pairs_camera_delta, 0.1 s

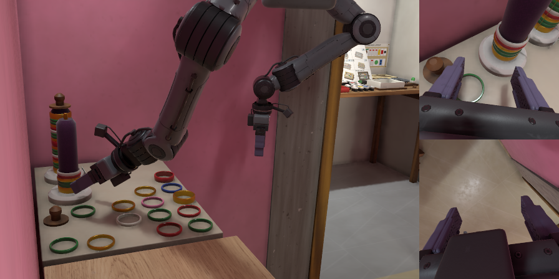R 170 28 1589, -3 96 29, 16 -28 95, 94. L -305 105 1168, -77 43 47, 40 -25 88, 72. Base. Camera 519, 3 -96 -29

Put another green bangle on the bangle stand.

R: position x=+0 y=+0 z=+1 rotation rx=+0.1 ry=+0.0 rz=+0.0 | L: position x=-1 y=+15 z=-22 rotation rx=-0.1 ry=+4.3 rz=+1.3 | base forward=+0 left=+0 turn_left=+0.0
